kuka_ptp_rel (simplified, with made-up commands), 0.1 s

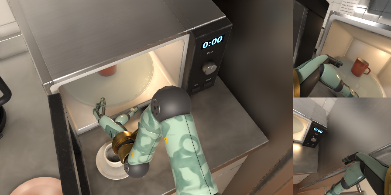R joints 151 5 84 80 114 91 -106, 340 29 339, 0 0 -100, 100 0 0, 81, tips 13 -10 103, 18 89 104, 3 90 105. L joints 118 28 -37 125 -3 84 99, 360 470 90, 94 8 -33, 9 -100 0, 81, tips 13 9 104, 18 -84 106, 3 -88 105. Torso joints 761. Camera -44 255 823, 52 17 -84, 32 -95 0

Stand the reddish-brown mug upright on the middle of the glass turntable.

L: PTP_REL {A1 0.10, A2 -0.04, A3 -0.05, A4 0.64, A5 -0.02, A6 0.55, A7 -0.04}
